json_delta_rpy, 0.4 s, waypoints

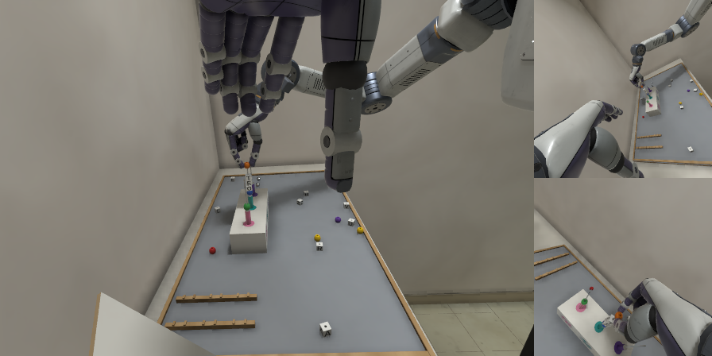R 563 -264 193, -2 8 -100, 97 23 0, 3, tips 15 33 124, 16 58 126, 7 45 63, -10 42 56, -22 42 51. L 479 151 363, 11 -23 -97, -40 88 -26, 96, tips 15 12 123, 21 -106 124, 4 -106 125, -13 -107 122, -28 -104 102. Base. Camera 493 349 408, 3 -92 -39, -100 -1 -7

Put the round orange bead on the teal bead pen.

{"right": {"position": {"x": -0.7, "y": -0.3, "z": -3.6}, "rotation": {"roll": 0.0, "pitch": -0.1, "yaw": 0.0}, "grip": 0.00, "thumb": {"thumb_x": 3.0, "thumb_y": 10.0, "thumb_z": -2.0}, "index": {"index_x": 1.5, "index_y": -9.5, "index_z": -3.0}, "ring": {"ring_x": -0.2, "ring_y": 0.2, "ring_z": -0.1}, "little": {"little_x": 0.4, "little_y": 0.0, "little_z": -0.2}}, "left": {"position": {"x": -0.5, "y": -0.3, "z": 0.3}}, "base": {"forward": 0.0, "left": 0.2, "turn_left": 0.0}}
